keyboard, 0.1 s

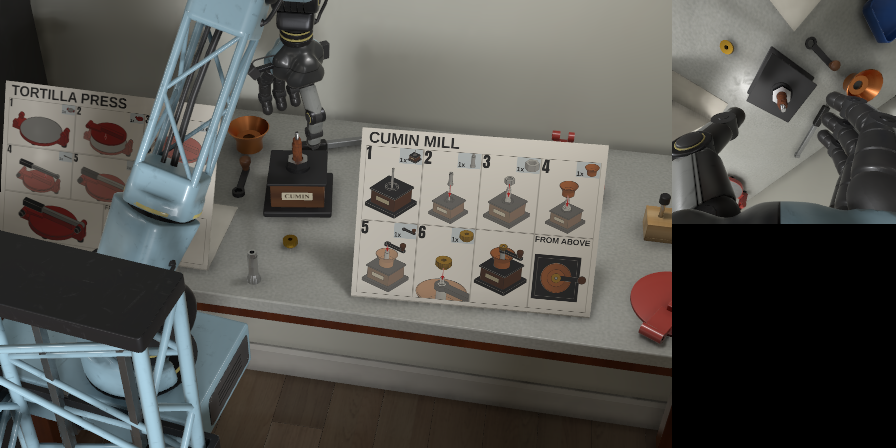R -78 1047 1590, -3 100 6, -48 -6 87, 106, tips 0 -66 176, 30 63 178, 0 63 178, -30 63 178. Camera 1237, 0 63 77, 100 0 0

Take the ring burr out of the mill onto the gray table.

> f9 x14 thumb 0 3 0 index 0 -4 0 middle 0 -3 0 ring 0 -3 0
